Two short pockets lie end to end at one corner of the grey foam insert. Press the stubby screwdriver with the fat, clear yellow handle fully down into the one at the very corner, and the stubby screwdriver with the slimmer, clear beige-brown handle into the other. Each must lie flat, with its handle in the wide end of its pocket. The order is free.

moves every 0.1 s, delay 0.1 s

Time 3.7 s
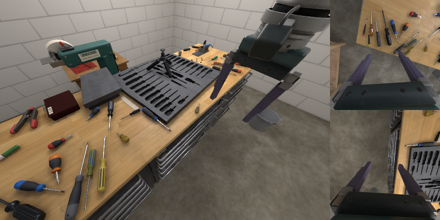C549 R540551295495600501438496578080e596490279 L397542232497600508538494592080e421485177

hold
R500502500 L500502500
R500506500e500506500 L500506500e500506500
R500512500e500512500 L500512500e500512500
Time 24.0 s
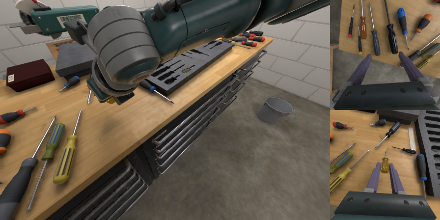C550 R462554311449571549570500572025e543498299 L399543233497600508538494592080e423486177

R521501516500521500500
R522501516500521500500
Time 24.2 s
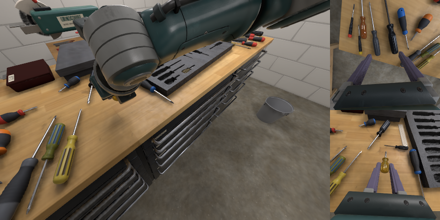C550 R466554314457571556579500561025e543499298 L399543233497600508538494592080e423486178

R521501516501521500500
R521501515501520500500
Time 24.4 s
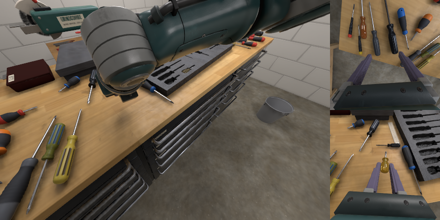C550 R471555317465571561587500549025e543500297 L399543233497600508538494592080e423486178

R521500515500520500500
R522500515500521500500
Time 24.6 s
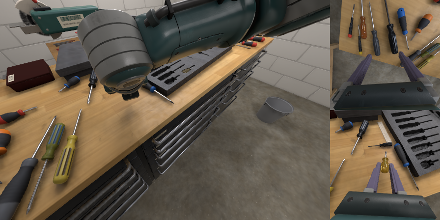C550 R475555320474571566593500537025e542501296 L399543233497600508538494592080e423486178

R522501515500521499500
R521501515500521499500
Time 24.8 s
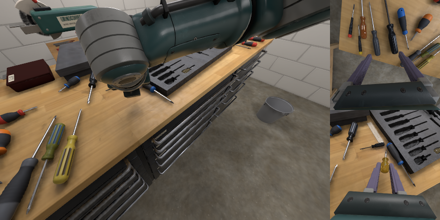C550 R479555323483571569597501523025e542501296 L399543233497600508538494592080e423486178

R521500515500521500500
R522500514500521500500
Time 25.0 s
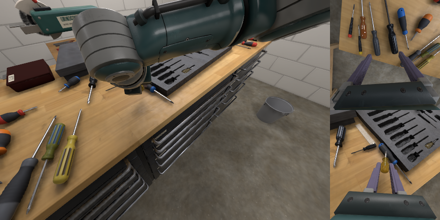C550 R483555326494571570600500509025e540502295 L399543233497600508538494592080e423486178

R522501514500520500500
R521501515501520500500
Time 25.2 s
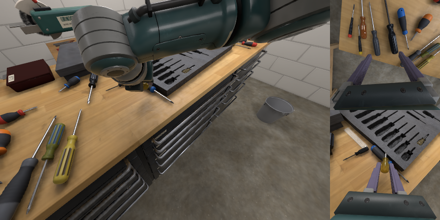C550 R487555329504571570600500495025e539502294 L399543233497600508538494592080e423486178

R521500515501520500500
R521500514500521500500
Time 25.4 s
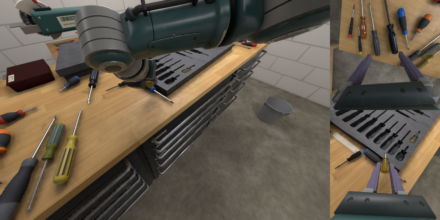C550 R492555332513571569598500481025e538502294 L399543233497600508538494592080e423486178

R522500514500521500500
R521500514500520500500
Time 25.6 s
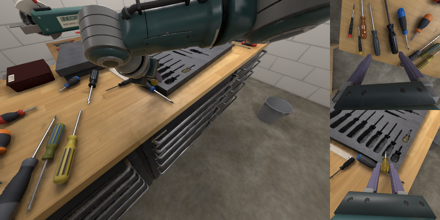C550 R496555334523571567595500467025e537502294 L399543233497600508538494592080e423486178

R521500514500520500500
R521500514500520500500
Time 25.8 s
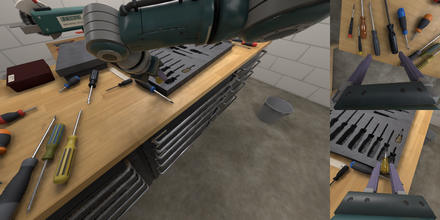C550 R500556337532571563589500455025e535502293 L399543233497600508538494592080e423486177

R518500512500518500500
R514500510501514500500
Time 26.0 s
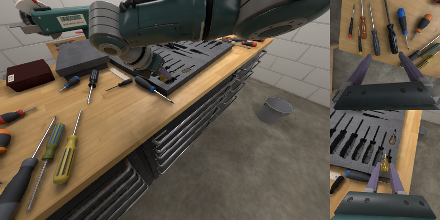C550 R504556340540571558582500443025e533501293 L399543233497600508538494592080e423486177

R508500506500509500500
R504500503
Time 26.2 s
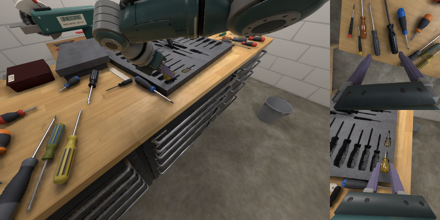C550 R507556342546571553575500434025e531500293 L399543233497600508538494592080e423486177

hold
hold
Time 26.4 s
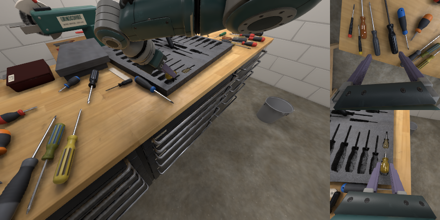C550 R508556343548571551573500431025e530499293 L399543233497600508538494592080e423486178

R499507499
R499513499500499499500
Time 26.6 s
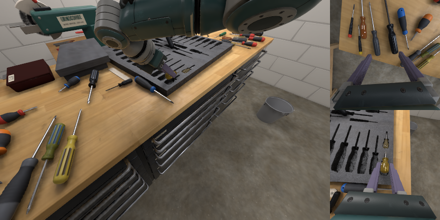C550 R508556343548571551573500432025e530499293 L399543233497600508538494592080e423486178

R499515498
R499512499
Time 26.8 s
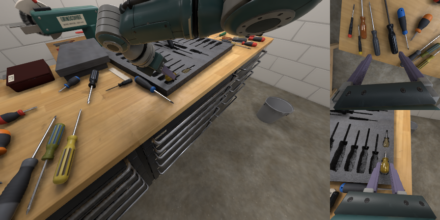C550 R508558342548571551573500432025e529500292 L399543233497600508538494592080e423486177

R499507500
hold
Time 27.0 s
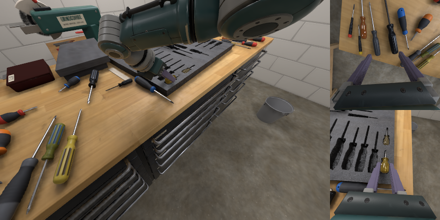C550 R508561342548571552573499432025e527500291 L399543233497600508538494592080e423486178

hold
hold
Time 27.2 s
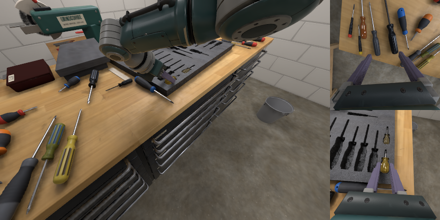C550 R508561342548571552573499432025e527500290 L399543233497600508538494592080e423486178

R500500500500500501510
R500500500500500500509
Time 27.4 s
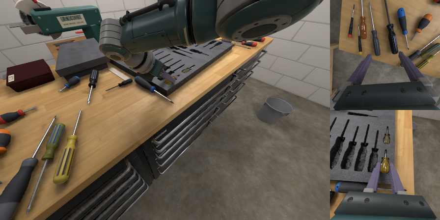C550 R508561342548571552574499432025e527500290 L399543233497600508538494592080e423486178

hold
hold
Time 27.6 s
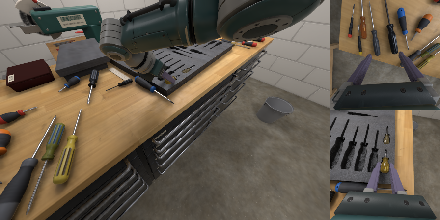C550 R508561342548571552573499432025e527500291 L399543233497600508538494592080e423486178

hold
hold
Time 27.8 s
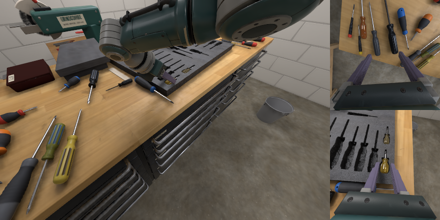C550 R508561342548571552573499432035e527500290 L399543233497600508538494592080e423486178

hold
hold
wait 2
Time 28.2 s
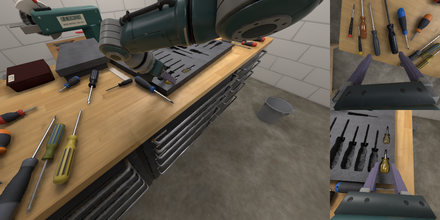C550 R508561342548571552573499432034e527500290 L399543233497600508538494592080e423486178

hold
R501493501500500500475
R501488502
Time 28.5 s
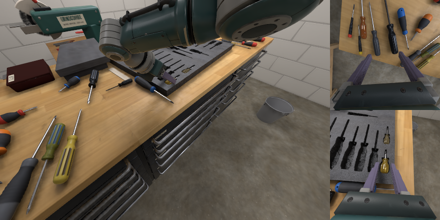C550 R508561342548571552573499432029e527500290 L399543233497600508538494592080e423486178

R501489502
R501495501
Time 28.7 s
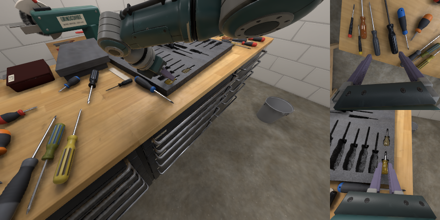C550 R508559343548571552574500432011e528500292 L399543233497600508538494592080e423486178

R501501500
R500504500
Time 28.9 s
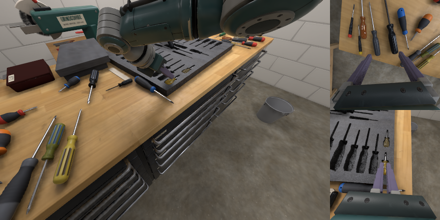C550 R508558343548571552574499432007e529500292 L399543233497600508538494592080e423486178

R500506500
R500506500
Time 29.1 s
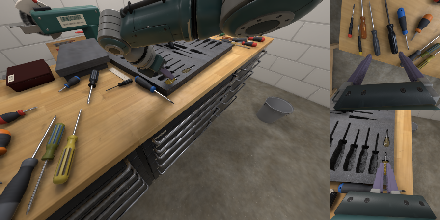C550 R508559343548571552573499432007e529500292 L399543233497600508538494592080e423486178

R500506500
R500505500
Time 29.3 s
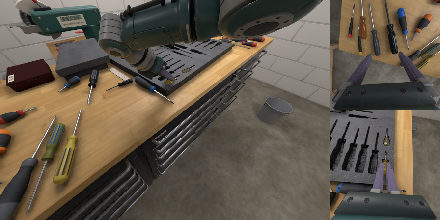C550 R508560343548571552573499432007e528500291 L399543233497600508538494592080e423486178

R500505499500500501500
hold
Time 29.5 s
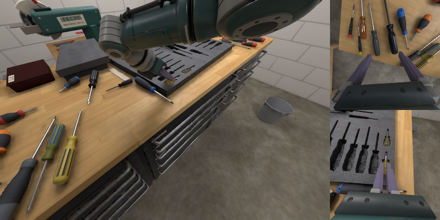C550 R508560343549570552573500432007e527500291 L399543233497600508538494592080e423486177

hold
R501494498499500500540
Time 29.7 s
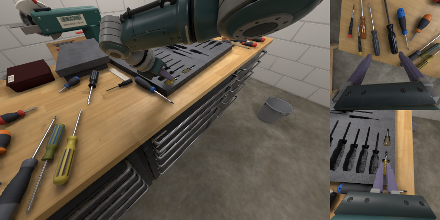C550 R508560343548570552573500432007e528500291 L399543233497600508538494592080e423486177

R502482496499500500540
R506466490500500500540
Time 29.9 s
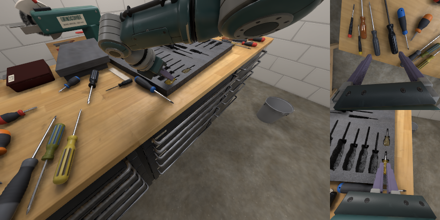C550 R508559342548571552573500432007e528500291 L399543233497600507538494592080e423486177

R509459483500500501540e526491518
R509464480500500501540e522481521
